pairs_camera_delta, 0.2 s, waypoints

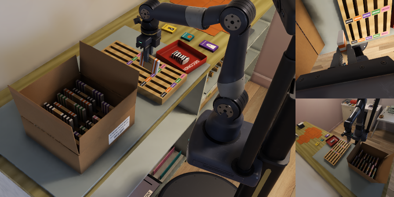R 1 -172 1423, -4 72 69, 59 -54 60, 14. Base. Camera 1121, 6 -71 -70

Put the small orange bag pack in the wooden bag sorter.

position x=+22 y=+14 z=+49 rotation rx=+0.7 ry=-0.4 rz=+0.4 grip=-5 | base forward=+0 left=+0 turn_left=+0.0
